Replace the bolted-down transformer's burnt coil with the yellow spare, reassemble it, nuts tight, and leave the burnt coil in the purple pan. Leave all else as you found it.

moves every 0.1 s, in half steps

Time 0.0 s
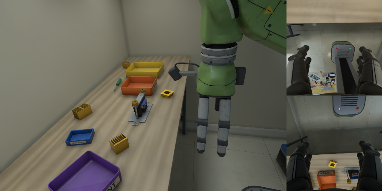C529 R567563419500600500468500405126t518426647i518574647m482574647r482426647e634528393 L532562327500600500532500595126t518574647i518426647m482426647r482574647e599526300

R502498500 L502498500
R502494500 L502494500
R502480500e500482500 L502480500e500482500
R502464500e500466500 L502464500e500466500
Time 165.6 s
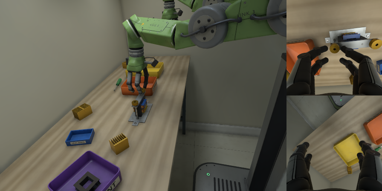C529 R536548515500600500422500438126t518426647i518574647m482574647r482426647e579509456 L486582421494600502469500405032t519524647i518476646m482476646r482524647e543515363

L499500482500384500500
L503500481500384500500
L507498480500386500500
L509498482500386502500
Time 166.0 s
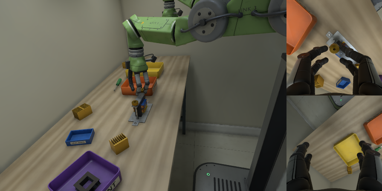C529 R536548515500600500422500438126t518426647i518574647m482574647r482426647e579509456 L487582418494600496553500415032t519524647i518476646m482476646r482524647e543511364

L512498486500384502500
L514498489500384500500
L515498491502386500500
L517500493502386500500
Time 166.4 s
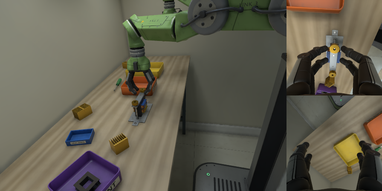C529 R536548515500600500422500438126t518426647i518574647m482574647r482426647e579509456 L490582416499600493599500486032t519524647i518476646m482476646r482524647e542507364

L518500497500384500500
L517500503500384500500
L517500505500386500500
L516500507500386500500t500497500i500502500m500502500r500497500
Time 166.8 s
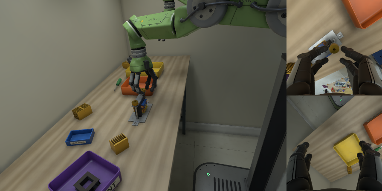C529 R536548515500600500422500438126t518426647i518574647m482574647r482426647e579509456 L494582417505600494574500567032t519524647i518476646m482476646r482524647e542503364

L512500510502384500500t500492500i500508500m500508500r500492500
L508500511502392500500t500496500i500503500m500502500r500498500
L503498507500434500500t499495499i500508498m500508498r500492498
L502498502500478500500t499489496i500516494m500516494r500484494
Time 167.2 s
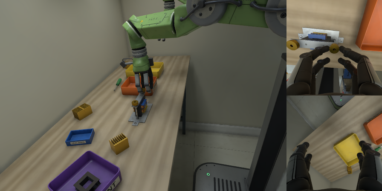C529 R536548515500600500422500438126t518426647i518574647m482574647r482426647e580509456 L495582419507600498521500598022t518518646i518481646m482483645r482517646e542502365

Lt500483493i500524490m500524490r500476490
Li500524490
L501498496500508500500t500480491i500529487m500516492r500484492e500508500
L498498490500550500500t500474487i500536480m500523487r500477486
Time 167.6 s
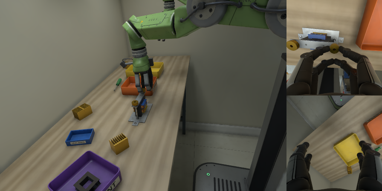C529 R536548515500600500422500438126t518426647i518574647m482574647r482426647e579509456 L495582419507600498528500596018t519517646i518483646m482495641r482505642e542503364

L495498487500594500500t500473486i500537479m500524486r500476485
L491498485500614500500t500473486i500538479m500524485r500475485
L487498486500616500500
L486498488500616502500
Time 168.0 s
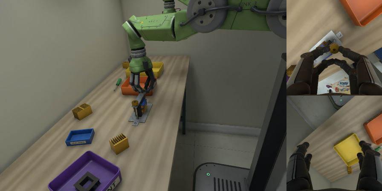C529 R536548515500600500422500438126t518426647i518574647m482574647r482426647e579509456 L492582416503600493590500543017t519516646i518483646m482495641r482505642e542506364

L484498493500618502500
L483498497500618500500
L484498501500616500500
L485498505500616500500
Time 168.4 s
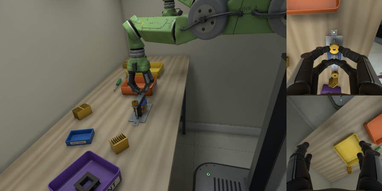C529 R536548515500600500422500438126t518426647i518574647m482574647r482426647e579509456 L489582416497600493590500457017t519516646i518483646m482495641r482505642e543510364

L487498508500616500500
L490498512502618500500
L492498514502618500500
L497498515500616500500
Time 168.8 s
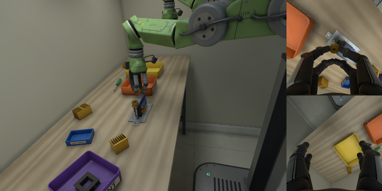C529 R536548515500600500422500438126t518426647i518574647m482574647r482426647e579509456 L486582419494600498523500403017t519516646i518483646m482495641r482505642e543514363

L501498516500616500500
L505498515500618500500
L509498515500618500500
L512498512500616500500
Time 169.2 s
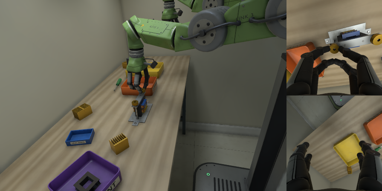C529 R536548515500600500422500438126t518426647i518574647m482574647r482426647e579509456 L487582423495600504439500421017t519516646i518483646m482495641r482505642e543517363

L514498510502616500500
L518498507502618500500
L519498503500614500500
L516498499500592500500
